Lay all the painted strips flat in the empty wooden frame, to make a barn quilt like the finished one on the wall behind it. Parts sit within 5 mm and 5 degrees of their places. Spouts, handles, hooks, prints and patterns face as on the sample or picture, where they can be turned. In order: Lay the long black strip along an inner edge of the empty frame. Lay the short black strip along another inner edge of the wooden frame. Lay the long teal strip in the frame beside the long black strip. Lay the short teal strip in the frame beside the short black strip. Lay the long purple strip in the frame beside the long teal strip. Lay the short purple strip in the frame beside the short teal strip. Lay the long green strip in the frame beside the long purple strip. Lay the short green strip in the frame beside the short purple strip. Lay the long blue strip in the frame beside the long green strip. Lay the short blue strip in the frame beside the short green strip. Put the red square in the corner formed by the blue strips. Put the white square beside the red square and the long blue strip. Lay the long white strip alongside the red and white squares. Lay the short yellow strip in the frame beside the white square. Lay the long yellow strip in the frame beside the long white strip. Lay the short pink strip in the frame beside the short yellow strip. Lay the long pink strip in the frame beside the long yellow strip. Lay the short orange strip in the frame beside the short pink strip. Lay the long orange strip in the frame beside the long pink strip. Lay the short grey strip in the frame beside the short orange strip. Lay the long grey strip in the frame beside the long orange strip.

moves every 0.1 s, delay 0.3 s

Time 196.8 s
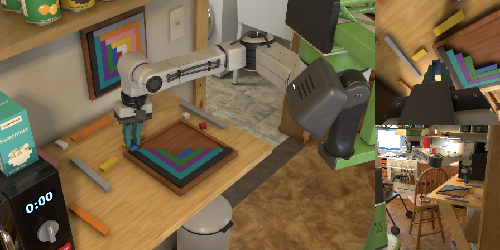C537 R465714509490599490586514548019e553657539

R529510508499491502500e534505497
R518510505500494502500
R508507502
R503504501
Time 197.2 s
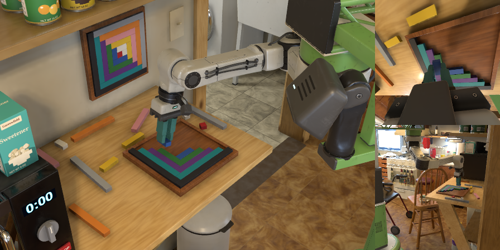C537 R488718515486598486571520568019e582660540

hold
hold
hold
R500507499
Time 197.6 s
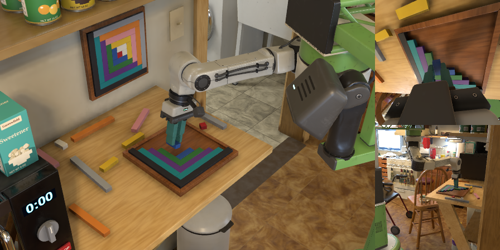C537 R491720516485598485568521570019e585662540

R501513499
R501514498
R500510497
R500507496
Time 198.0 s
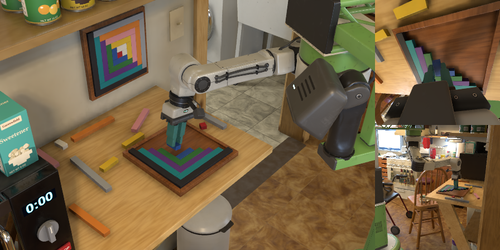C537 R491723516486598485568521570019e585663539

R499504495
R499502495
hold
R500501500
